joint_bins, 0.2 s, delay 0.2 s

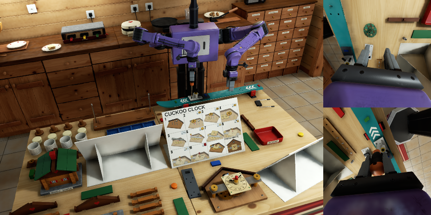R joints 124 32 68 113 89 95 143, 398 -74 231, -2 -1 -100, -99 16 2, 33. L joints 118 31 62 89 -37 -95 -12, 526 140 211, -1 0 -100, 100 0 -1, 42. Torso joints 740. Base. Camera 1932 -328 1078, -82 2 -57, 7 100 -6

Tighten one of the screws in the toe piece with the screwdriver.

129 128 127 129 127 128 46 1 128 128 128 128 128 128 128 115 128 128 128 128
